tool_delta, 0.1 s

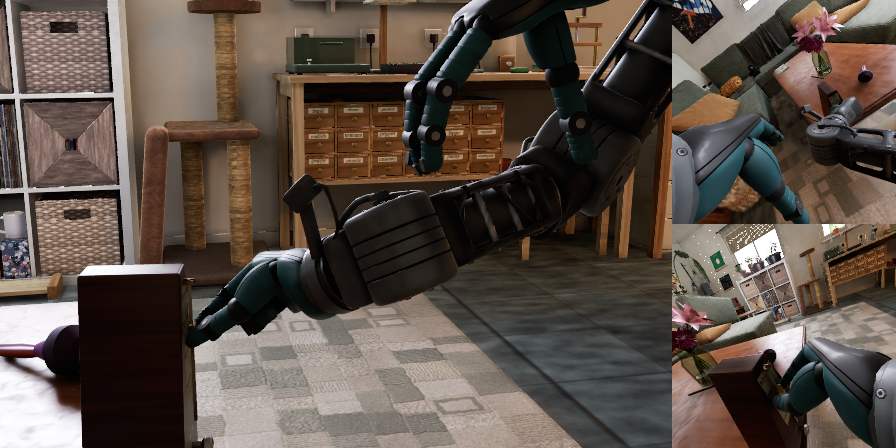R -126 244 658, -81 58 -6, -8 -1 100, 4, tips 15 34 124, 15 61 126, 7 45 65, -10 42 58. L 113 61 505, 0 100 0, 98 0 20, 96, tips 15 12 123, 21 -106 124, 4 -106 125, -13 -107 122. Camera 386, 0 22 98, 100 0 0

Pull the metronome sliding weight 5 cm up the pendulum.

R502500500500500500505t500495499i500503499m500500500r500500500 L500500500
